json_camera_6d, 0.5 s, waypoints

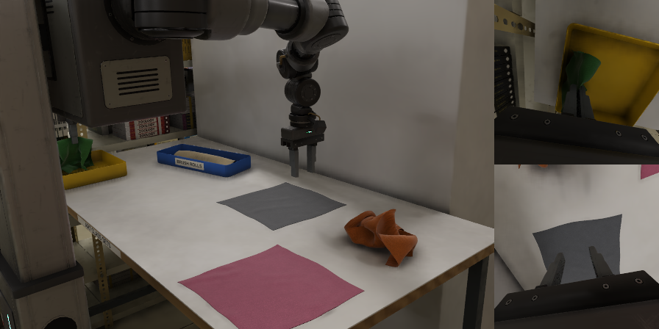R 147 14 1284, 4 96 29, -80 21 -57, 47. L -621 -88 1746, -1 94 35, 60 29 -75, 4. Base. Camera 514, -4 -96 -29
{"right": {"position": [0.147, 0.014, 1.284], "rotation": [0.602, 0.206, -0.772, -0.797, 0.205, -0.567], "gripper": 0.047}, "left": {"position": [-0.621, -0.088, 1.746], "rotation": [0.801, -0.202, 0.564, 0.599, 0.288, -0.747], "gripper": 0.004}, "base": [0.000, 0.000, 0.000]}

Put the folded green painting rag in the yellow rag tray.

{"right": {"position": [0.147, 0.014, 1.283], "rotation": [0.602, 0.206, -0.771, -0.797, 0.206, -0.567], "gripper": 0.047}, "left": {"position": [-0.585, -0.040, 1.709], "rotation": [0.801, -0.204, 0.563, 0.590, 0.433, -0.682], "gripper": 0.006}, "base": [0.000, 0.000, 0.000]}
